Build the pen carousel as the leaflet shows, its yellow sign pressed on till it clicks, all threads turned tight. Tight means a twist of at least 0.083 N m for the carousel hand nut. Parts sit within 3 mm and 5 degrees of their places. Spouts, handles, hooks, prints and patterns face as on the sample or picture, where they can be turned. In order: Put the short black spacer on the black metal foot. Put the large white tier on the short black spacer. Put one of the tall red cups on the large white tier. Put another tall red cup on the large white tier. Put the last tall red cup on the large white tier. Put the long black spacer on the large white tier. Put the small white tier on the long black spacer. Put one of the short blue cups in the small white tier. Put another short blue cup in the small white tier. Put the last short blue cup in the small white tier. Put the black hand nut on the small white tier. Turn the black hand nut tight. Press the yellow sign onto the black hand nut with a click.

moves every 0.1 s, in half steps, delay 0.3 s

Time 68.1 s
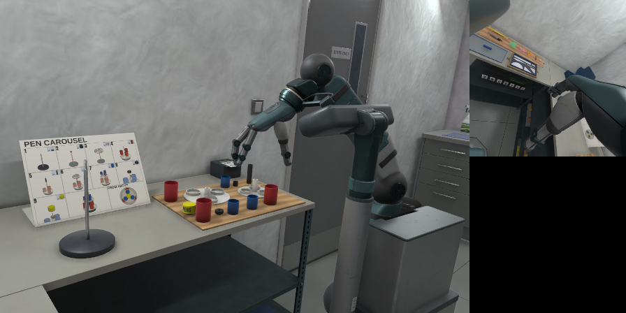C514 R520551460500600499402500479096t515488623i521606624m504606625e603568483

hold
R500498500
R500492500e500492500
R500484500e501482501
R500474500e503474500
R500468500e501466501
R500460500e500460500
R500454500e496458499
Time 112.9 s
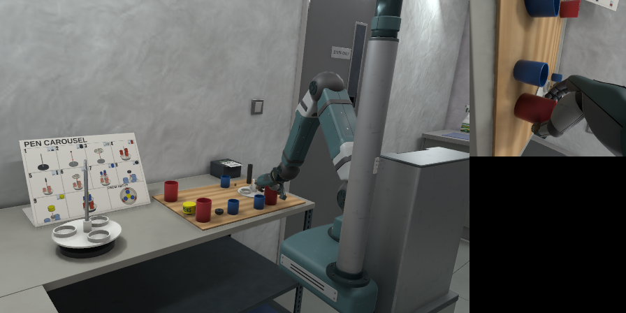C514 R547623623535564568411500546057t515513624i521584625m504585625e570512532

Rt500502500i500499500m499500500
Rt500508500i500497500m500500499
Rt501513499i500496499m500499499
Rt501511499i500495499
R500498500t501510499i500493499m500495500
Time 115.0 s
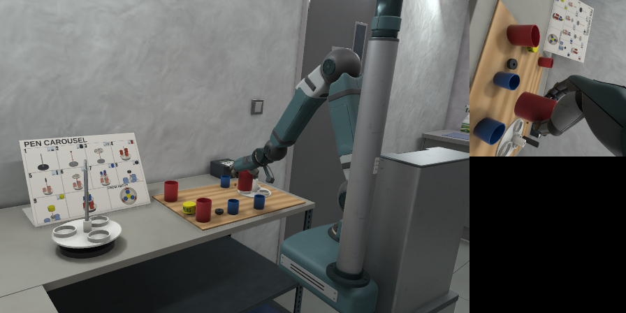C514 R517600593514564576402500518051t516515624i521580625m504581625e570496503

R429504407499474501500
R428504408499474501500
R426502410500474500500
R424502410500472500500
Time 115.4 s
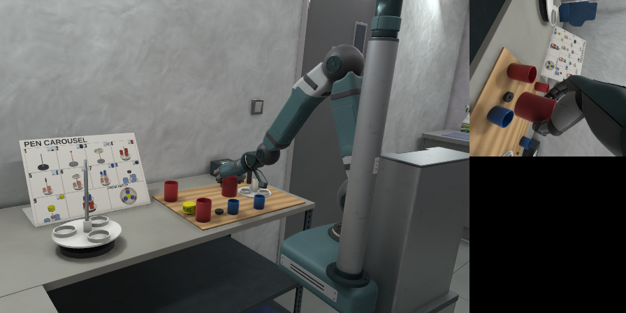C514 R502600574500564577400500500051t516515624i521580625m504581625e569495496

R422502411500474500500
R419502414497474500500
R416502417497474500500
R414500417499476501500
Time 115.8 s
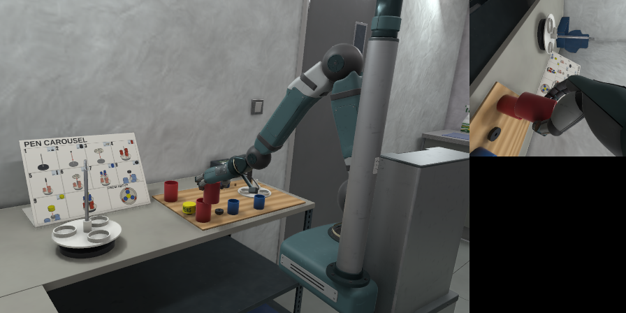C514 R487600555486564576402500481051t516515624i521580625m504581625e567494492

R414500419499476501500
R412498421500476500500
R408498425500478500500
R404496429499480501500
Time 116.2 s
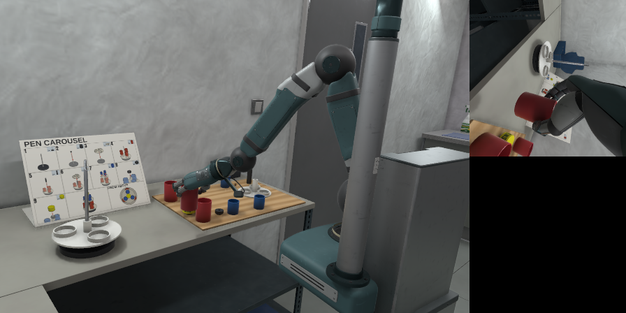C514 R470601538473564571407500464051t516515624i521580625m504581625e561496490

R402496434499482501500
R400494436499484501500
R397492442499486501500
R395492449500488500500
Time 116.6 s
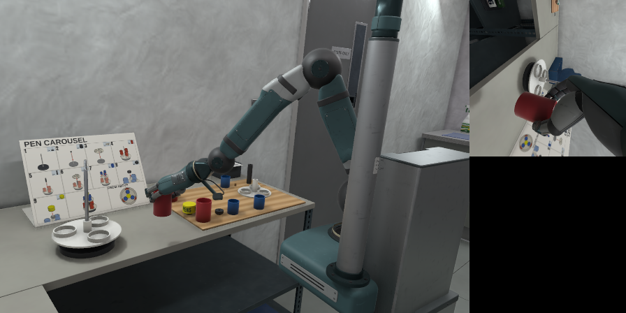C514 R451600523462564567413501450051t516515624i521580625m504581625e552499488

R391492456501488501500
R390490460501490501500
R390494463499492501500
R391498468499494501500
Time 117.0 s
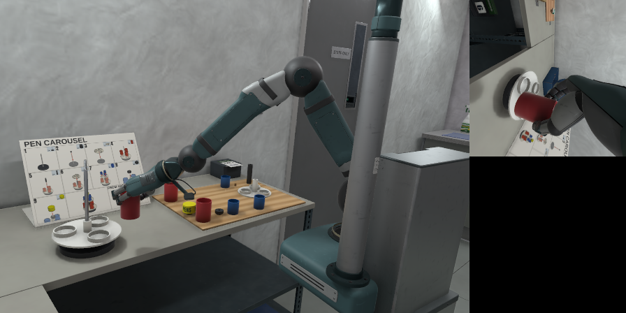C514 R429598512456565562419500442051t516515624i521580625m504581625e541505487

R388506473500494503500
R393516480501494501500
R414532496501498501500
R439544510
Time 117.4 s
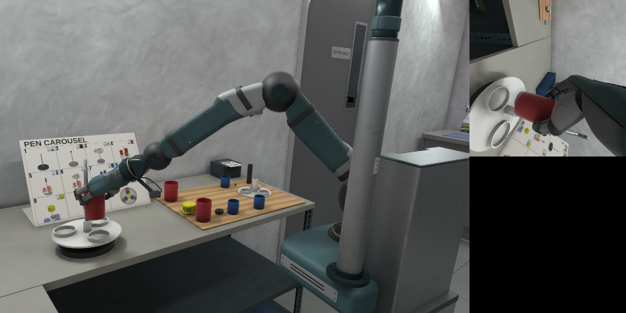C514 R406597504452565559422500437051t516515624i521580625m504581625e527515485

R470544518499502501500
R492536520499504501500
R500520514
R500508506501500501500
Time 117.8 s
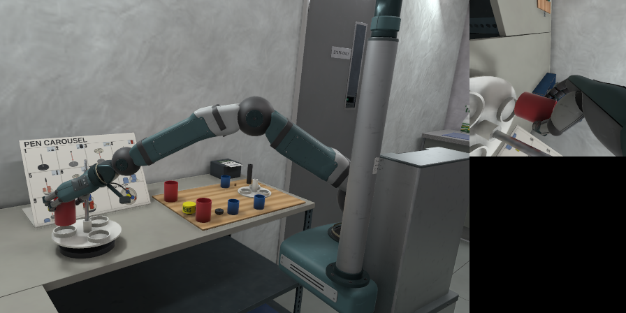C514 R387603503451564559424501435051t516515624i521580625m504581625e514531486

hold
hold
R499500507501500501500
R499502513503500503500
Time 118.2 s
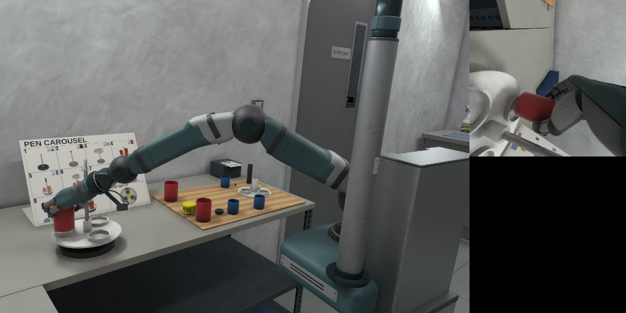C514 R386608506451564559423500437051t516515624i521580625m504581625e512535487

R497506514503500503500
R497506511
R497504508501500501500
R499502507503500503500
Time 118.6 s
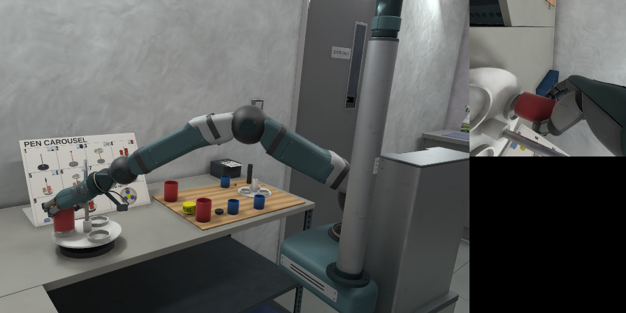C514 R386608507451563560423500436051t516515624i521580625m504581625e512535487

R499504504
R500504503
R500506503
R500508500
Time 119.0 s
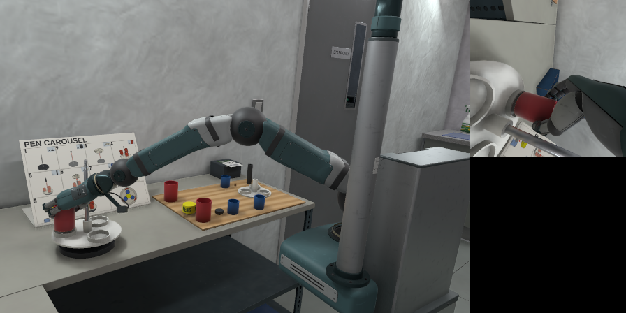C514 R385609509450561561423500437051t516515624i521580625m504581625e511536488

R497508500
R496506499
R501506501
R507506501
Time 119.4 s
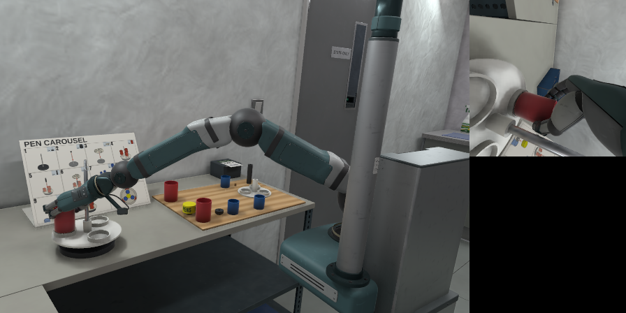C514 R385611510450561561423500437051t516515624i521580625m504581625e511537488

R506506500t499511499i499493500m501496499
R501508499
R500506494
R504502490500498500500
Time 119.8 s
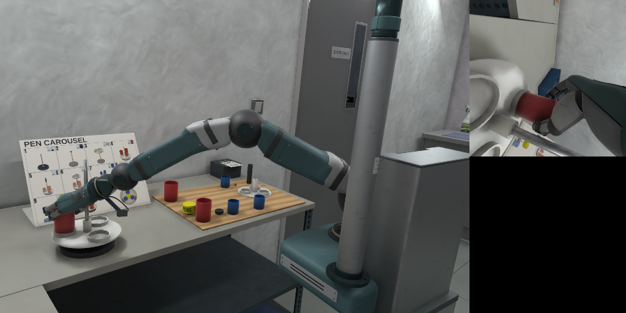C514 R385612510450561561423500437051t516515624i521580625m504581625e511538488

R508500486
R510500484500498500500
R508500486
R507500490
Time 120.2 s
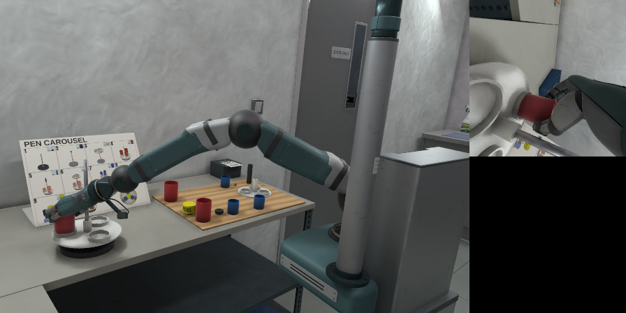C514 R385613509449561561423500436051t514515624i521580626m505581625e511538488

R506500494
R501500499500500500500
hold
Rt502511498
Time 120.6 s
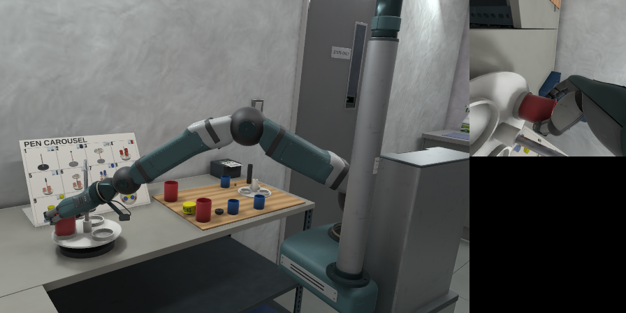C514 R387614506449561560424500435051t514515624i521580626m505581625e511536487

Rt501508499i500495500m500497500
Rt500503500i500498500m500499500
Rt499499500i500501500m500501500
Rt499497500i500503500m500503500
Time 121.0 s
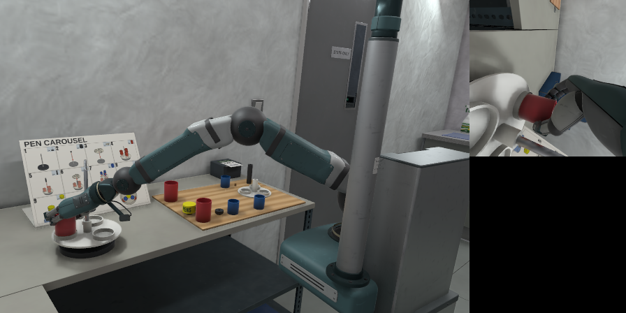C514 R387614505448561560424500435051t514515624i521580626m505581625e512536487

Rt500495500i500505500m500505500
Rt500491500i500507500m500507500
Rt501494500i500504500m500504500
hold
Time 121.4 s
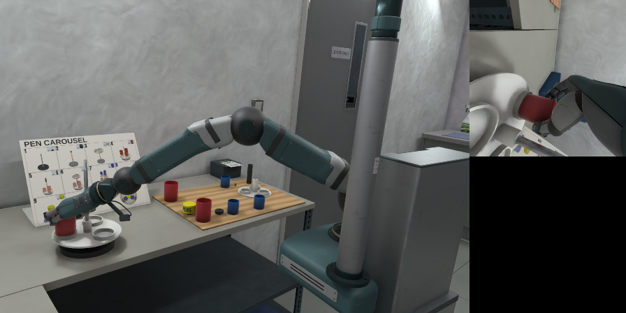C514 R387614505449561560424500435054t514513624i521582626m505582625e512536487

hold
hold
R513488487500498500500
R527474473500496500500
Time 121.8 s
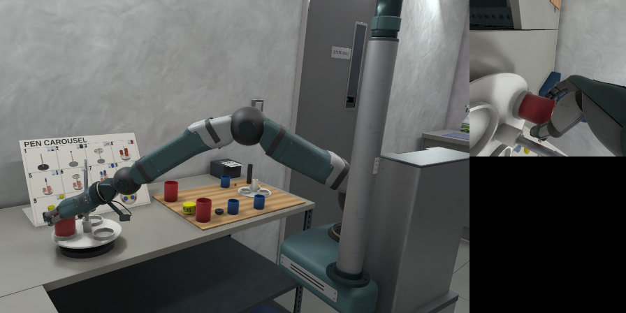C514 R387614505449561560424500435067t515506624i521588626m505588625e512536487

R540460463499496499500
R551452463497496497500
R569446482493502493500
R581444507486510489500
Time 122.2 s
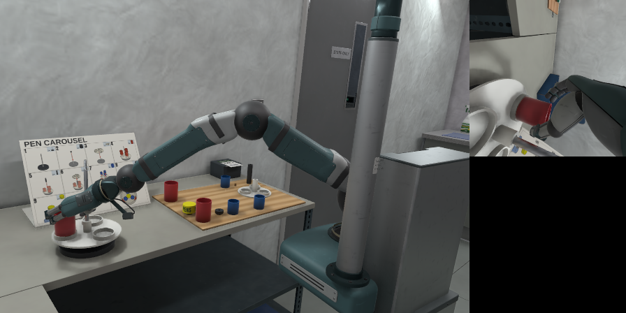C514 R391610502447561559425500434067t515506624i521588626m505588625e514532485

R576454537482518484500
R565468559477524483500
R551480568477528483500
R541488569477530486500
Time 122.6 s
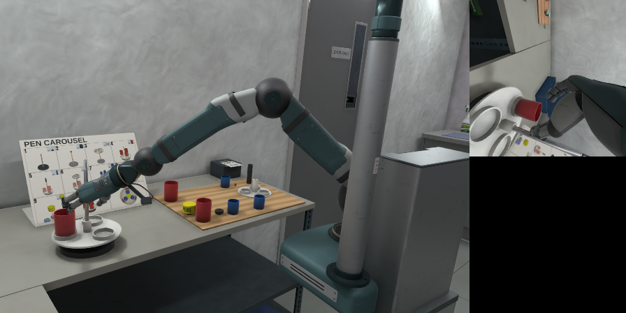C514 R406599499453568557423499437067t515506624i521588626m505588625e525517484

R533492566477530486500
R527494564477530489500
R526496559479530490500
R523498557477530492500
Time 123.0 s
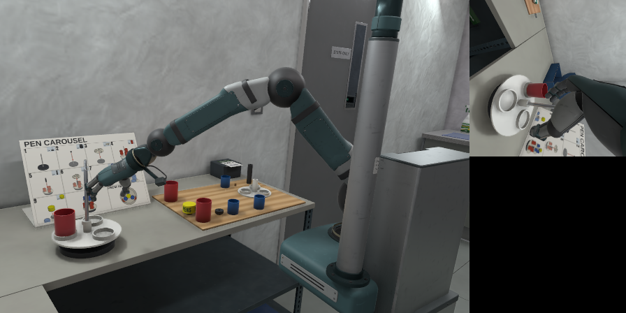C514 R417596512472581552411499454067t515506624i521588626m505588625e532511488

R520498554479530493500
R517500551477532494500
R517500548479532496500
R516500547479532499500
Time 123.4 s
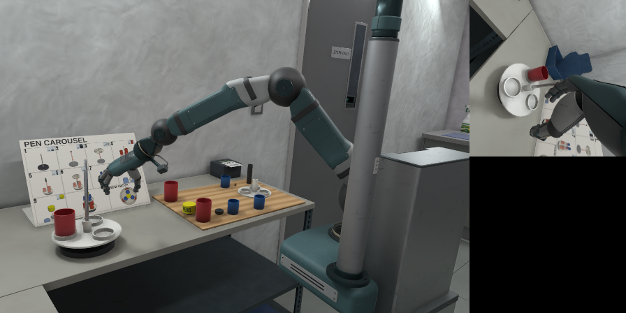C514 R423595524489590541403500474067t515506624i521588626m505588625e534510492

R517500545480532500500
R516500544480532500500
R514502542480532500500
R516504541480532503500
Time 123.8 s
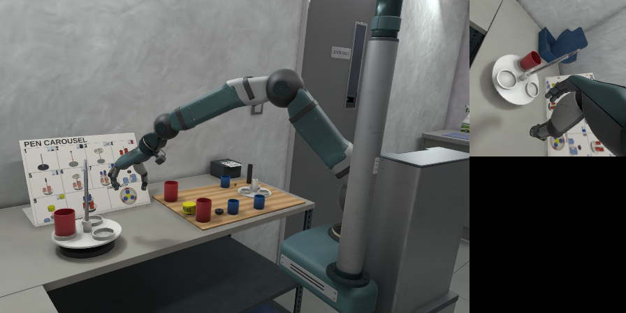C514 R426596533499596527400499498067t515506624i521588626m505588625e533512496

R516502541482532504500
R517502540482532504500
R514502540482534507500
R514502540483534508500
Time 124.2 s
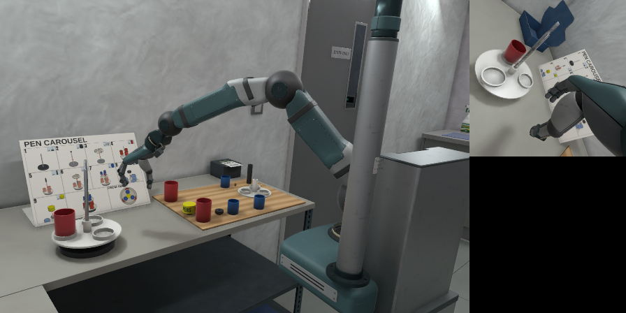C514 R430596541503599513402500522067t515506624i521588626m505588625e534513500

R516502538483532508500
R516502538483532508500
R516504538484532510500
R517504540484532513500
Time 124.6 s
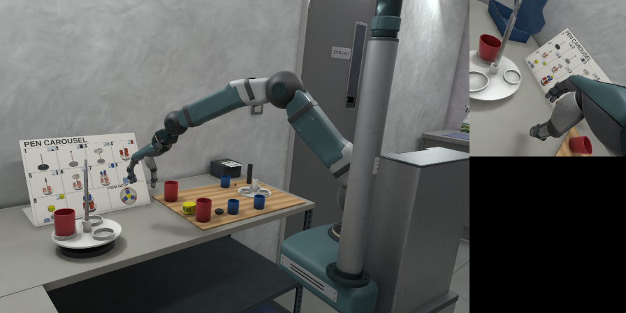C514 R432597549499600499411500546067t515506624i521588626m505588625e535513503

R518504538486532514500
R520504540486532514500
R518504541486532514500
R518504541487532516500
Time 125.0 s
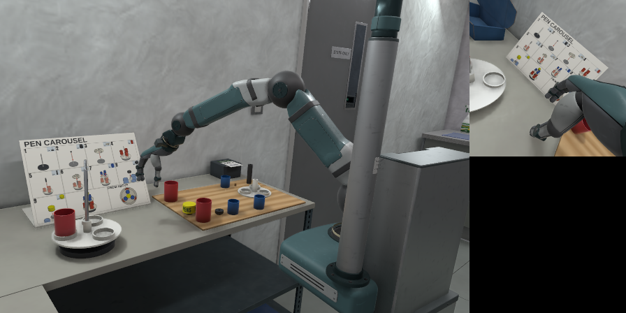C514 R435598556489599488425499566067t515506624i521588626m505588625e536513506

R521506544487532518500
R521506547487532518500
R523508548489530520500
R521508549492530520500
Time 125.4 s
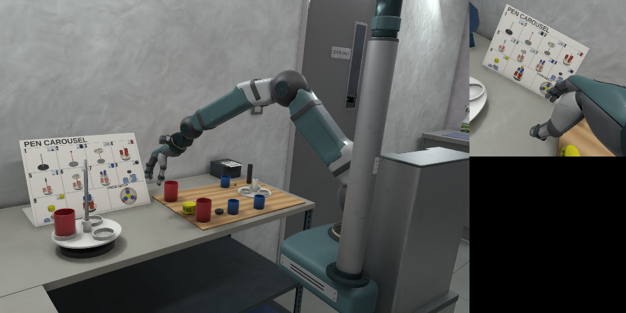C514 R438598565474595482442500582067t515506624i521588626m505588625e538512509

R524508552490530521500
R526510557492530523500
R530512561493528524500
R528512565496528524500
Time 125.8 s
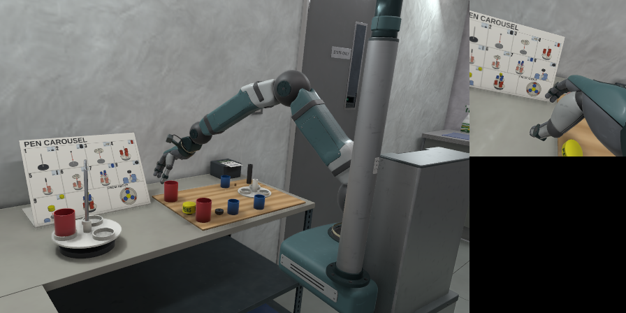C514 R442600575457588483463500593067t515506624i521588626m505588625e541512512

R528512571497528525500
R530516578497528525500
R534520585499528527500
R534522590499526527500
